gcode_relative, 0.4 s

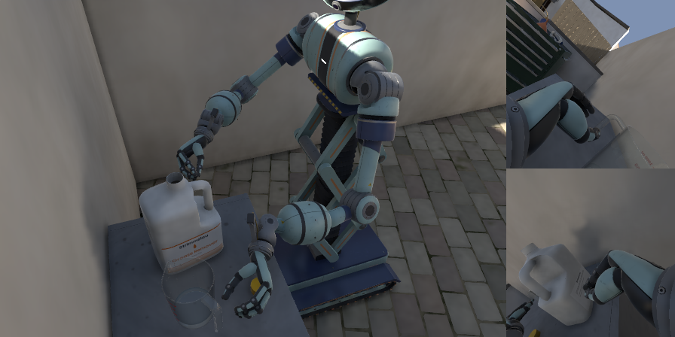R 608 171 131, -1 94 -35, 100 2 1, 0, tips 14 39 124, 21 48 125, 4 49 125, -12 51 122. L 607 593 98, 90 40 -16, 39 -92 -6, 30, tips 15 -24 124, 20 -69 125, 5 -69 125, -13 -70 122. Camera 694 1029 902, -22 -71 -67, -95 31 -1

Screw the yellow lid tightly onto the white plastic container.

T1 G91 G1 X0.1 Y0.0 Z0.0
T2 G91 G1 X-27.3 Y-19.0 Z3.2 A1.3 B23.5 C-14.4 S30.1
